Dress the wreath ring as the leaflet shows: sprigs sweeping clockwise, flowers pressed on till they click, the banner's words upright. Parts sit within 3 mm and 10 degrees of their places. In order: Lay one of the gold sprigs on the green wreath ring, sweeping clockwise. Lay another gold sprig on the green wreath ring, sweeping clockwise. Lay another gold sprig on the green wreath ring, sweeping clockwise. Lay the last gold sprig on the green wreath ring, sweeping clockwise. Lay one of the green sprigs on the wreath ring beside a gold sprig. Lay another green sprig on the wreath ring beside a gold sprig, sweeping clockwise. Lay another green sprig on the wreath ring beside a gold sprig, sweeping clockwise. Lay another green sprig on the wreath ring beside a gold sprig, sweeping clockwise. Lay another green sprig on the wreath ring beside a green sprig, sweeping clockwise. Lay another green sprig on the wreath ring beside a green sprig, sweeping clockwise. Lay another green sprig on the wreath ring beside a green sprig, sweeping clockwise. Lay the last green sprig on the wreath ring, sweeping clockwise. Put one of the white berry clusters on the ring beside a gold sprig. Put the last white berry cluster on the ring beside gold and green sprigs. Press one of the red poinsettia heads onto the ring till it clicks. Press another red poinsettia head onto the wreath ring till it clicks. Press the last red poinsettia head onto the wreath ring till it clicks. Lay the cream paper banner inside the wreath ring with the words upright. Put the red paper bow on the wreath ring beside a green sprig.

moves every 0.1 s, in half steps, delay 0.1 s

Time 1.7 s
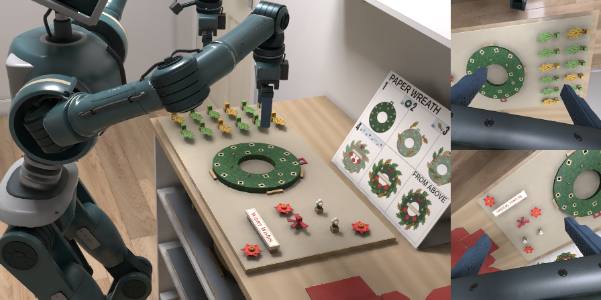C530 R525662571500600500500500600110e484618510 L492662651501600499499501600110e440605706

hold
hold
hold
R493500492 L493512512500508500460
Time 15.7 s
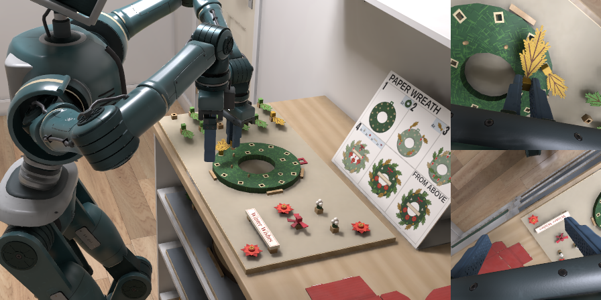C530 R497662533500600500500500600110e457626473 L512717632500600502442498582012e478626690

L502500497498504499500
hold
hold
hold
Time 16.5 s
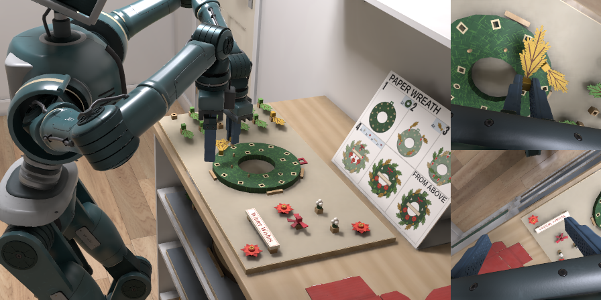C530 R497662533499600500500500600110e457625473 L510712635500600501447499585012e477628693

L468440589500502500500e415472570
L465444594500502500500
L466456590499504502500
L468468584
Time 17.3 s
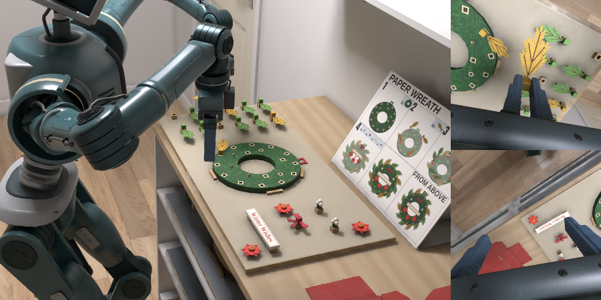C530 R497662534499600500500500600110e457625473 L499696667500600499450501586012e445629718

hold
hold
hold
L499500502
L499500504
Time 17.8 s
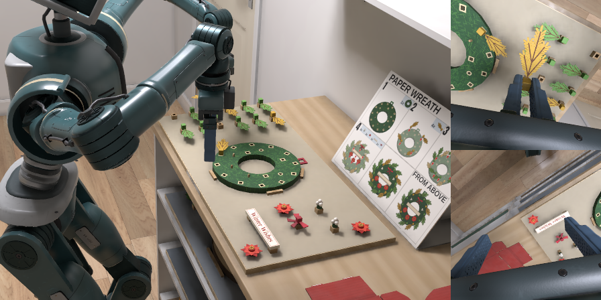C530 R497662534500600500500500600110e457625473 L499696667500600500450500586012e445629718

L499498507500498500500
L499498512500496500500
L496498518501494498500
L497496523500492497500e481502505
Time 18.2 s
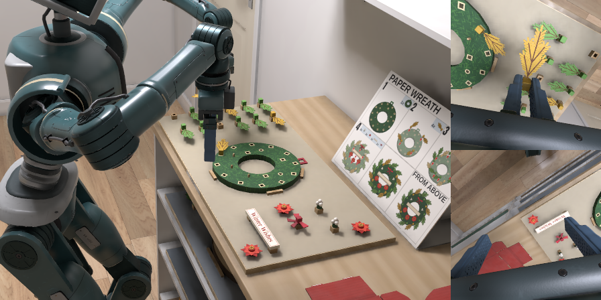C530 R497662534500600500500500600110e457625473 L498696669500600500448500586012e444630719

L496496525498490499500e475494506
L496496525498490499500e477500507
L493496528498488499500e473504509
L492498529498488499500e471510511
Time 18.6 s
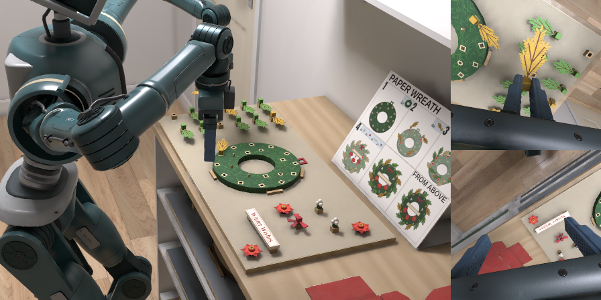C530 R497662533500600500500500600110e457625473 L498695674501600499443502582012e439630721

L492498529497488498500e469512511
L491502528496486499500e469514511
L490504525494486498500e466518511
L490506523493488499500e469522511
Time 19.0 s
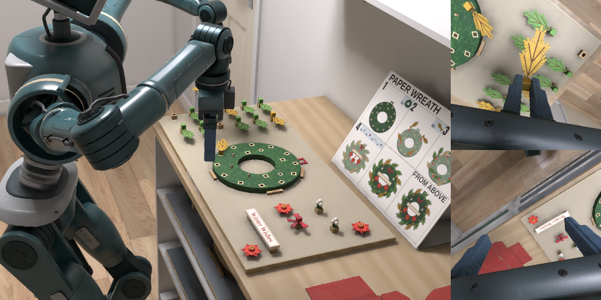C530 R497662534500600500500500600110e457625473 L496695680503600497435504576012e432633723

L490506520491488498500e470528509
L491510515491488498500e473530509
L491512508490490500500e478534508
L493514499487492500500e481538508
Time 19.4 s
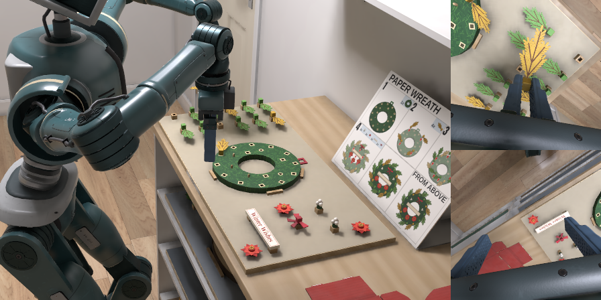C530 R497662534499600500500500600110e457626473 L494697685505599490428510569012e425639725

L495516494486494499500e485544506
L498516486486496499500e495544504
L502518478486498502500e499542502
Re499502502 L504518472486502502500e507544501
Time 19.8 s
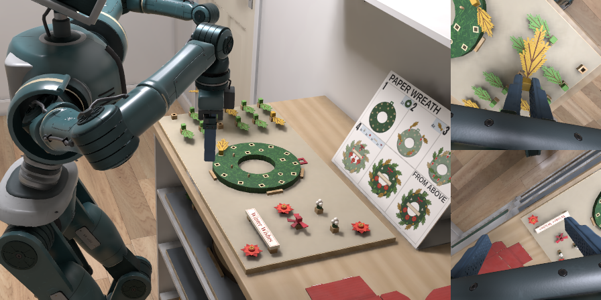C530 R497662534500600500500500600110e457625473 L493700683506598480425518564012e422648727

Re500500500 L507516465484504501500e513548500
L510512457486506499500e522542497
L512510451487510500500e528538497
L513508447490512500500e536536493
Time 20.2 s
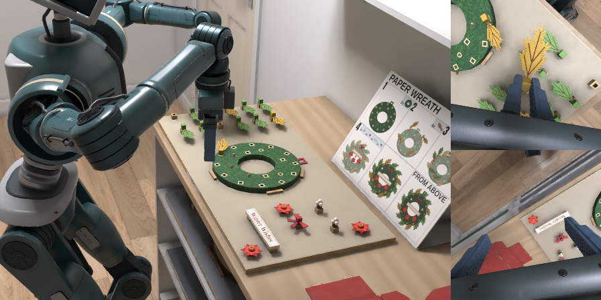C530 R497662534500600500500500600110e457626473 L494703676505595469427524563012e424658727

L515506445493514499500e539532492
L513502444493516499500e544526489
L513498444496518499500e547516488
L512496446498518499500e552506485
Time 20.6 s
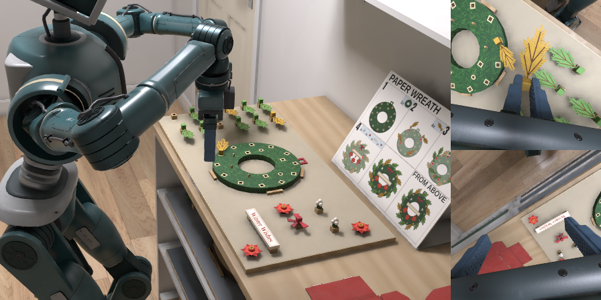C530 R497662534500600500500500600110e457626473 L497705664501593463434529569012e433665725

L511496447501518498500e552500485
L511494450502520497500e555492482
L510492455505520496500e553488481
L506490459507518498500e552480479
